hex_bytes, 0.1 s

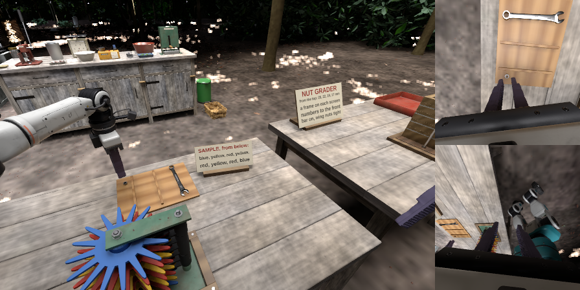R 300 269 166, -49 87 -9, 18 0 -98, 50. L -338 462 532, 0 100 0, 61 -1 -79, 21. Base. Camera 533, 0 55 83, 100 0 0

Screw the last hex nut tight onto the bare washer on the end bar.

8008008008008008009BB80E8027FE7FF80085CD4F800800800
